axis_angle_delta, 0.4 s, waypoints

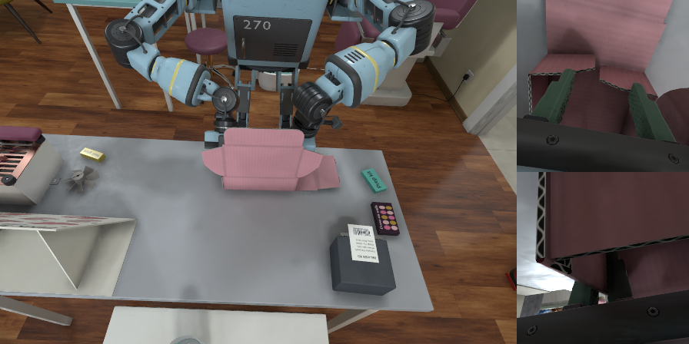R 595 -127 56, 66 -1 -75, -3 100 -3, 10. L 562 84 91, 1 -1 -100, 100 0 1, 58. Base. Camera 1061 -41 693, -60 2 -80, -3 100 4

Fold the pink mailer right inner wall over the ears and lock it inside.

right position: 0.4 0.0 -3.0; rotation: -0.80 -0.28 -0.54 2.8; gripper: 0.9
left position: 0.0 0.1 -1.0; rotation: 0.18 0.97 0.14 1.3
base: 0.0 0.0 0.0
